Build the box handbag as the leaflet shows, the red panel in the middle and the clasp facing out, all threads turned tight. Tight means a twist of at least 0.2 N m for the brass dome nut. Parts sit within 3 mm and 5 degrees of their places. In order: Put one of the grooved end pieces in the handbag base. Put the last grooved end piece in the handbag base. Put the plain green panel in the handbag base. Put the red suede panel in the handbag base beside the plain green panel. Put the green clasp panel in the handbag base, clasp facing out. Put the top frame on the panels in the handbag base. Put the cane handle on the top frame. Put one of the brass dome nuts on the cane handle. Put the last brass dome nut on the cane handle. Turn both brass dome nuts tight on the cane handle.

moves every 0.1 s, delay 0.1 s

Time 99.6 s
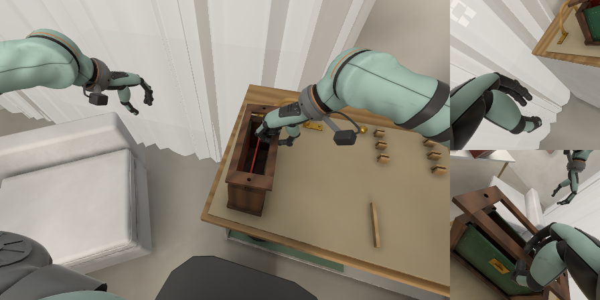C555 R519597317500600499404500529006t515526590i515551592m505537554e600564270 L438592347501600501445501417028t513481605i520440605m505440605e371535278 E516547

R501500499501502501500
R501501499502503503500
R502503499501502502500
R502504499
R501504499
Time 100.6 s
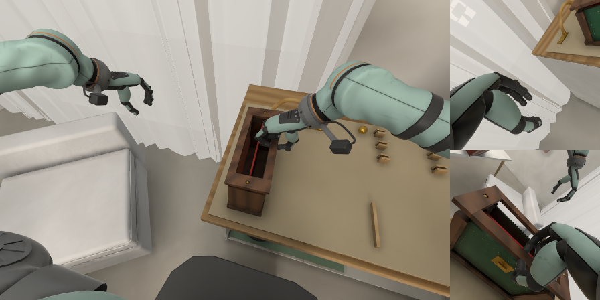C555 R519601317497600500405498532006t515526590i515551592m505537554e601567268 L438592347501600501445501417028t513481605i520440605m506440605e372535278 E516547

hold
R501500499501500501500
R501502499502500504500
R501503498502501504500
R501504498
R501504498500500501500
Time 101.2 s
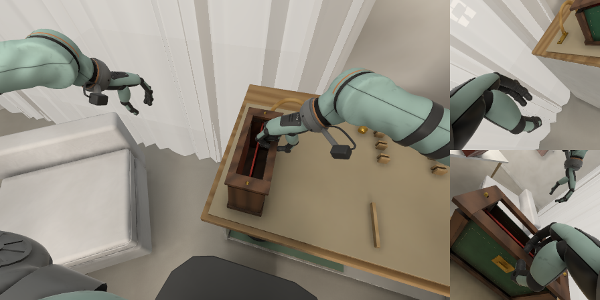C555 R519603317494600502406493533006t515526590i515551592m505537554e602570267 L438592347501600501445501417028t513481605i520440605m505440605e371535278 E516547

R500504499t502504499m500501499
R500504499
R500504498
R501503498
hold
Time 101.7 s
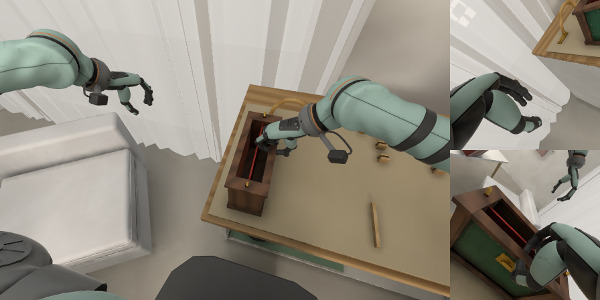C555 R519605317493600502406493533007t515525590i515551592m505538553e602572266 L438592347501600501445501417028t513481605i520440605m505440605e371535278 E516547

hold
Ri500496499
Rt500501500i500499500
Rt500499500i500501500
hold
Rt500498500i500502500
R500499499t500497501i500502500
Rt499494500i499506499m500500501
Rt499496500m500499504
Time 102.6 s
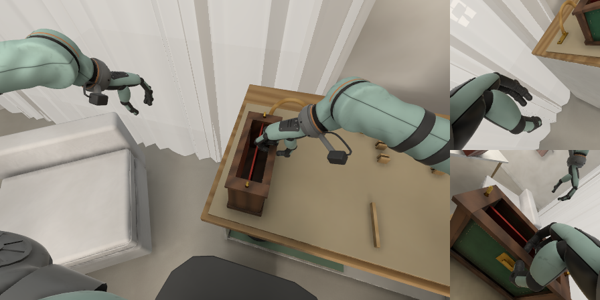C555 R519606317493600502406493533013t515522591i515555592m505538553e602572266 L438592347501600501445501417028t513481605i520440605m505440605e371535278 E516547

Rt499499500i499504500m500498506
Rm500499506
R501497499m500500505 L502498499
R502489499m500500504 L510499501500499500500
R504480500500501500500 L521501503500498500500
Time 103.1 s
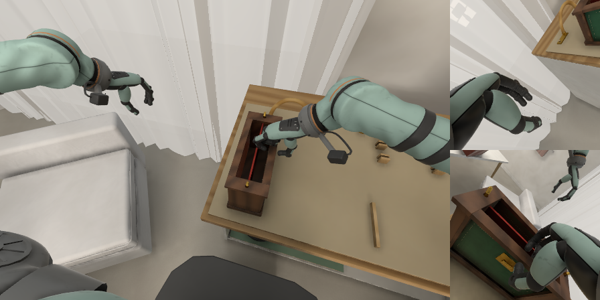C555 R519604317493600502406493533015t514520591i514559592m505537561e602571266 L440592348501600501445501416028t513481605i520440605m505440605e372537280 E516547

R513481505500504500500 L534503506500498500500
R523487510500507500500 L544503508500497500500
R532497514500510500500 L548503509501496500500
R537507516499512499500 L550503510501496500500
R540512517499513499500 L550504509500497500500
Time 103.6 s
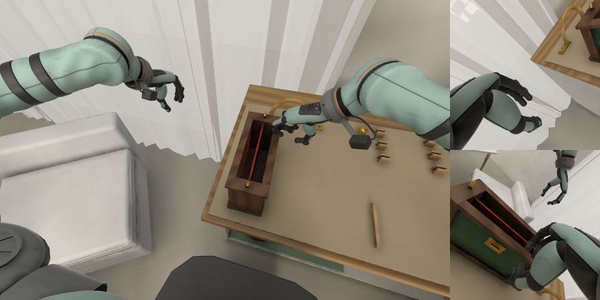C555 R531600323494600502411493544015t514520591i514559592m505536562e606567263 L460595352501600501450501414028t513481605i520440605m506440605e380554296 E516547

R542514518500513499500 L549504509500497500500
R541514518500513499500 L549504509501496500500
R541514519500514499500 L549504509501496500500
R542514519500514499500 L548504509500497500500
R542514519499514499500 L548504509500497500500
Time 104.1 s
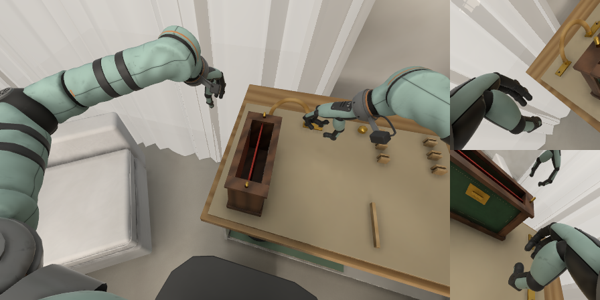C555 R556609334495600502427495568015t514520591i514559592m505536562e612570255 L491598358500600500456500410028t513481605i520440605m505440605e409566316 E516547

R541513519499513498500 L548505510501496500500
R541513519500513498500 L548505510501496499500
R541514519500514499500 L547504509501496499500
R540514519500514499500 L547505509501496500500
R540513519500514498500 L547505510500496499500
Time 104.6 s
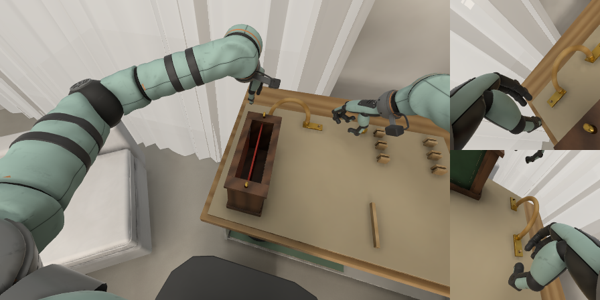C555 R579618345497600501446498584015t514520591i514559592m505536562e611572255 L518601363499600500463500407028t513481605i520440605m505440605e438567322 E516547

R541513519500514498500 L547505510500497499500
R538512519500513498500 L545505510501497499500
R535511518500512498500 L542505509501497499500
R527509513500510499500 L532503507501497499500
R518505509501507499500 L520501505
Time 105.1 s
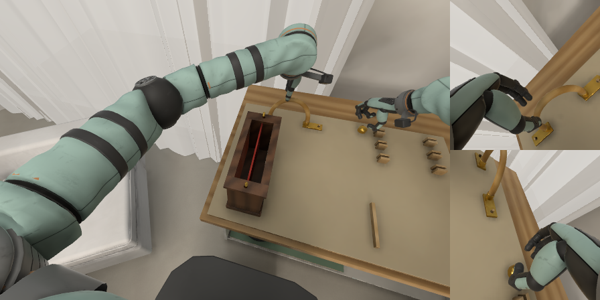C555 R600625354499600499467500594015t514520591i514559592m505536562e605574260 L542604368499600499469499405028t513481605i520440605m505440605e465565317 E516547

R508500505 L509500503501499499500
R500498501
R498498499500501499500
hold
hold
